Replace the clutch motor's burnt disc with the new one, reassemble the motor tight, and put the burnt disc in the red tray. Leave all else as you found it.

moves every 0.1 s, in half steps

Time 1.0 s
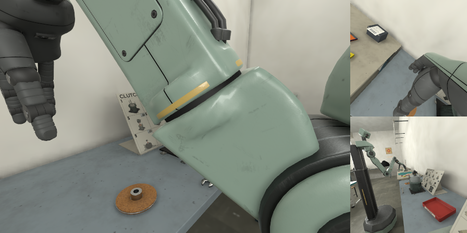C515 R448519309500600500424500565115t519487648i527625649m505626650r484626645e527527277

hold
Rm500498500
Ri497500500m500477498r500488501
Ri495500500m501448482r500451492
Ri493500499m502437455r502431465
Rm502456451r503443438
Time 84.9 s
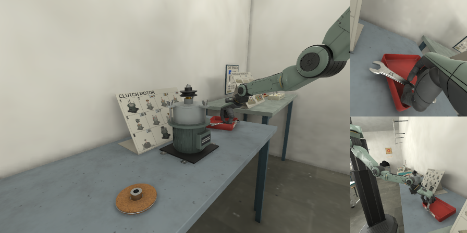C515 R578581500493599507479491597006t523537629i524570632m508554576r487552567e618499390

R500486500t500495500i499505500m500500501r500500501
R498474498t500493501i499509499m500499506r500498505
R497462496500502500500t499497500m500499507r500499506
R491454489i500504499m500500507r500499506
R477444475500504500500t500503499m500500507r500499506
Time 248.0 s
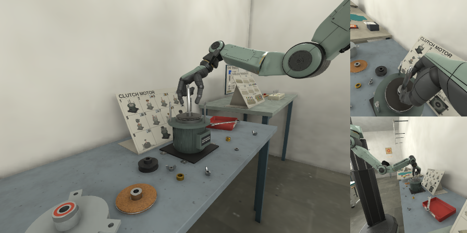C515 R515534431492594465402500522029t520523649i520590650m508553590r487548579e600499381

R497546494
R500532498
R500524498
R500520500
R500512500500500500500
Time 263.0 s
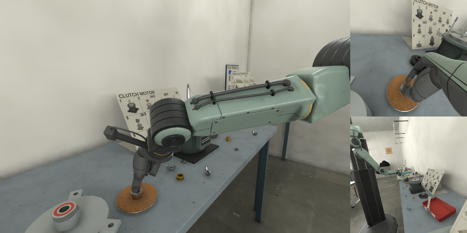C515 R471576352464593499496500600002t520541647i522572649m508552579r487549571e580504326

R515434524t501506499i501495499m500501497r500501497
R519420537t500505499i500495499r500501498
R525412544t499494502i499504502m499500513r500499511
R520428535t499496502i499503502r500498511
R508468517t500498502i500501502
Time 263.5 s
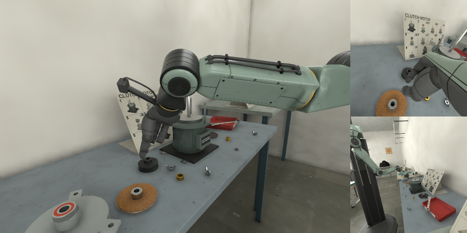C515 R476556361464593498496500600003t520541648i521572650m508552589r487548579e588509329

R501496504t500503501i501496501
Rt500504500i501495500
Rt500505500i501493500
Rt499500500i500496500
R498518486t500495500i499506499
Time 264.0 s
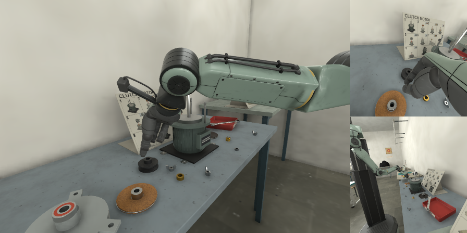C515 R476556360464593499496500600000t519545649i522565651m507553590r487548579e588509330

R492544467t500491500i499511499
R490554464t500490500i498516500
R492548471t500489500i498512500
R495538479t500489500i498510499
R498532486t500489500i499509499
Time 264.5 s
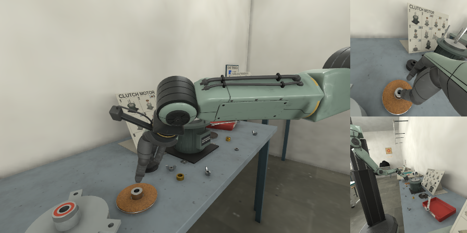C515 R474569353464593499496500600021t519528649i520583650m507553590r487548579e585508327

R499526492
R501522496
R500520498
R500518500i500501500
R500512500
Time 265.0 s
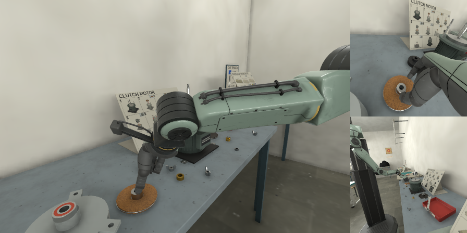C515 R474575352464593499496500600029t519523649i520589650m507553590r487548579e584507326

hold
hold
R490512499
R482522500
R486524500
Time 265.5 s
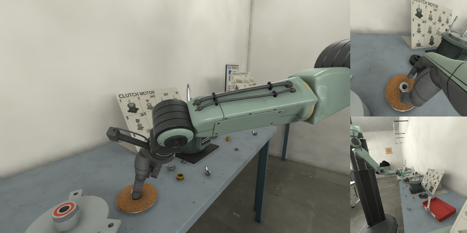C515 R471579352464593499496500600029t519523649i520589650m507553590r487548579e581505326

R494522499
R500518498
R500512500
R500506500
hold
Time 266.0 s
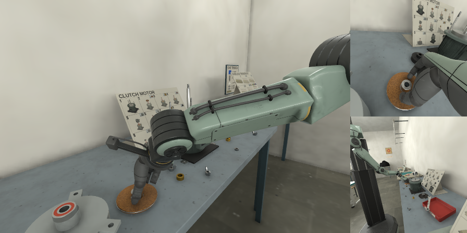C515 R471583352464593499496500600029t519523649i520589650m507553590r487548579e578503326

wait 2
Rt500504500i499497500
Rt500505500i499496500
Rt500505500i500496500
Rt500504500i500495500
Rt500504500i500495500
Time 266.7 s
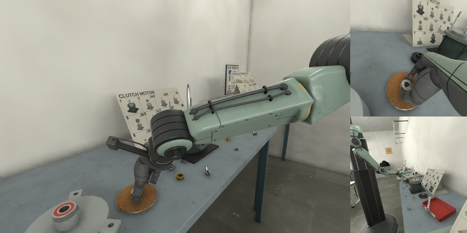C515 R471583352464593499496500600022t519528649i520585650m507552590r487548579e578503326

Rt500504500i500495500
Rt500504500i501495500
Rt500504500i501495500
Rt500504500i501495500
Rt500500499i500499500
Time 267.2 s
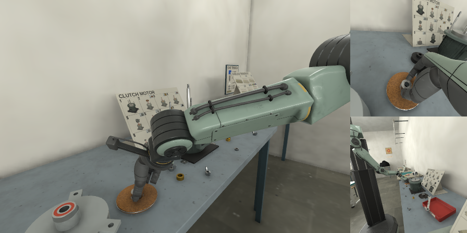C515 R471583352464593499496500600014t520533648i521579650m507552590r487548579e578503326

Rt501507498i501492498m500500498r500500499
Rt501515496i502485496m501499496r500500496
R500500500t502520495i503480494
Rm500500496r500500496
Rt502520495i503481494m500500496r500500497
Rm500500496r500500497
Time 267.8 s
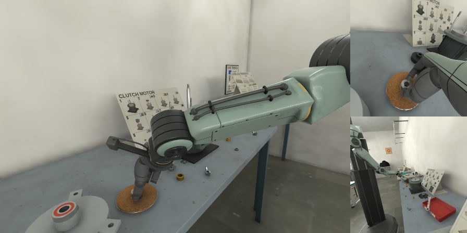C515 R471583352464593499496500600011t520535648i521577650m508552583r487548574e578503326

Rm500500496r500501497
hold
R500496500m500500496r500501497
R500488500
R500478500m500501497r500501497
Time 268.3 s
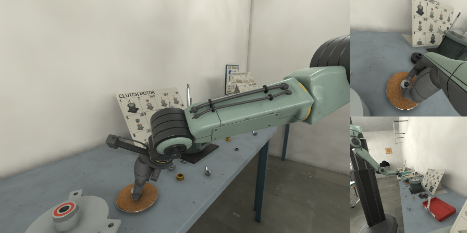C515 R471581352464593499496500600011t519535649i522578650m508552578r487550569e579503326

R500472500
R505458507
R510438517t503520494m500501499r500501499
R516420530
R521412539
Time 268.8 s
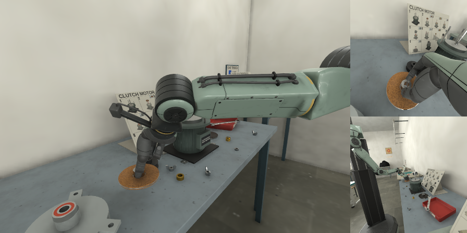C515 R474565356464593499496500600012t519535649i522578650m508554576r487551567e585507327

R526406546
R530404552
R529404556
R531406558
R532408561
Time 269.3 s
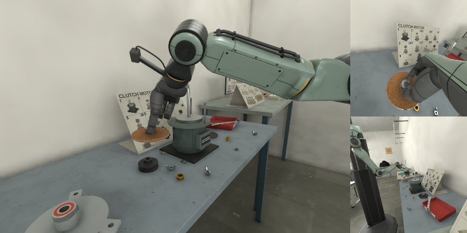C515 R482539371464593498496500600012t519535649i522578650m508554576r487551567e591511333

R534410563
R538412565
R539416570
R539420572
R541424576
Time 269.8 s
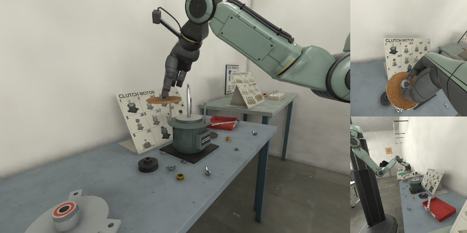C515 R493516390464593498496500600012t519535649i522578650m508554576r487551567e590510340

R544430580
R547438585
R549448587
R553460592
R551476589
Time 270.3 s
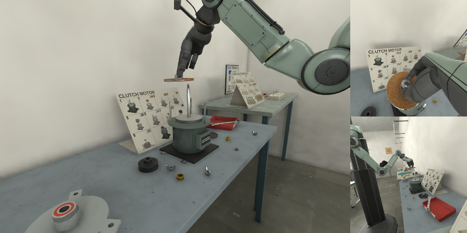C515 R505503412464593498496500600012t519535649i522578650m508554576r487551567e590507353

R546492581
R538502565
R526508546t504520494
R518510531
R512512520
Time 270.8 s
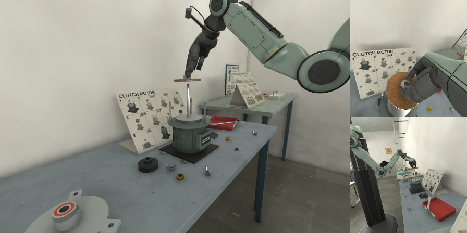C515 R515504429464593498496500600012t520535649i522578650m508554576r487551567e594507360

R508508513
hold
hold
hold
hold
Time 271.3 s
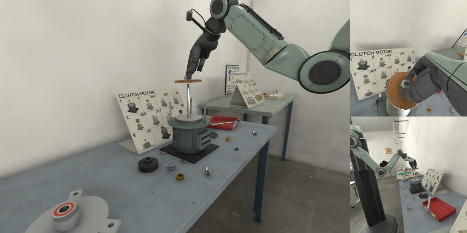C515 R515505430464593499496500600012t520535649i522578650m508554576r487551567e595507360

R502502498
R502506498
R502510498
R500514498
R500516500
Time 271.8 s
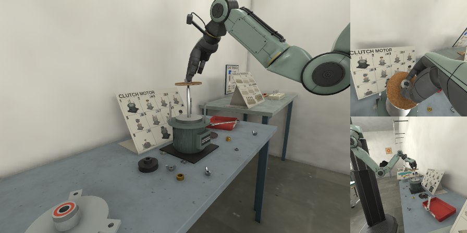C515 R515509429464593499496500600012t520535649i522578650m508554576r487551567e596508359

R500516500
R502514500
R502512500
R502510500
R500508498
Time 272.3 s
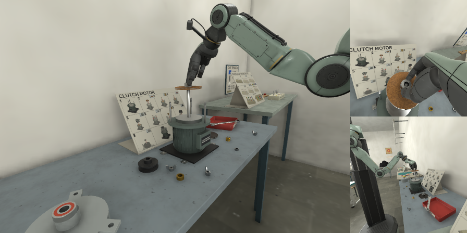C515 R515513430464593499496500600012t520535649i522578650m508554576r487551567e598509358

R500504498
hold
hold
hold
hold
R500510500
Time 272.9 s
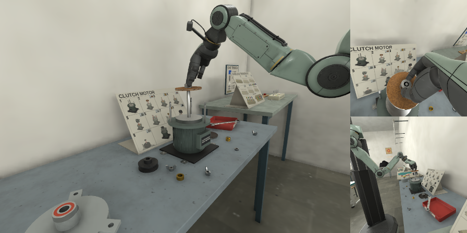C515 R515513430464593499496500600012t520535649i522578650m508554576r487551567e598510358

R500524500
R502538500
R502544498
R500554498
R500560500
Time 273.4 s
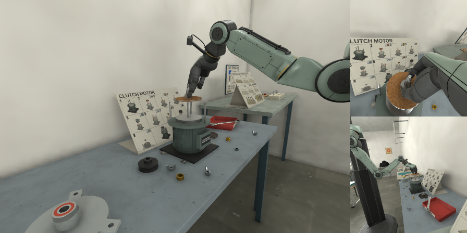C515 R515524430464593499496500600012t520535649i522578650m508554576r487551567e602512355

R502562498
R500560498
R500552500
R500540500
R500528498
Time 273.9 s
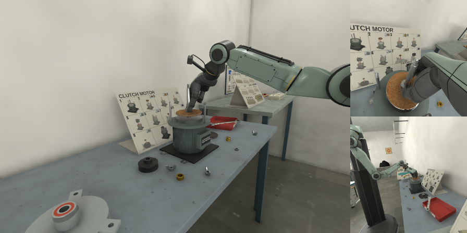C515 R515541430464593498496500600012t520535649i522578650m508554576r487551567e607515351

R502520498
R502514498
R500510500
R500506500
hold
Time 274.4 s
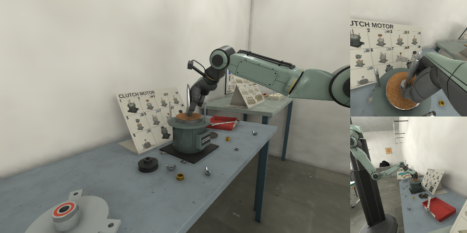C515 R515544430464593499496500600012t520535649i522578650m508554576r487551567e608515351

hold
Rt502510497i501490497
R500500500t499500500i500499500
Rt500499500i500501500
hold
Rt501500500i500501500
Rt500499500
Rt500495500i499504500m500500501r500500501
Rt500492500i499507500m500499506r500498506
Rt500494500i499505500m500498509
Rt499498500m500498509r500499507
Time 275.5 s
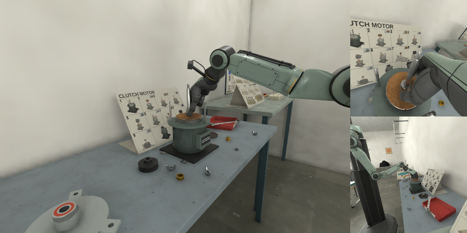C515 R515544430464593499496500600023t520527649i520585650m508553580r487550571e608515351

Rm500500507r500499507
Rm500500503
Rm500501502
R500500500i499500500m500501502r500500501
Rr500500501
hold
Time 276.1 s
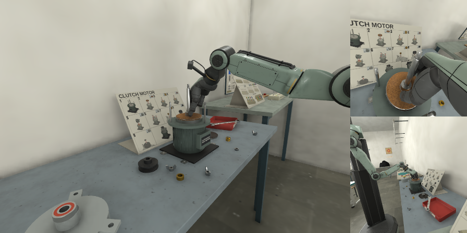C515 R515544430464593499496500600025t519526649i519586650m508553589r487548579e608515351

R500492500
R500480498
R502468500500496500500
R508462503500488500500
R528462514500476498500
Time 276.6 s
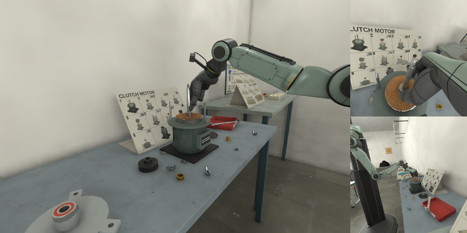C515 R517537430464593497489500599025t519526649i519586650m508553590r487548580e608515352

R559464530500464498500
R579480541498456500500
R589504544498454500500
R589522544500454500500
R585536541500454500500
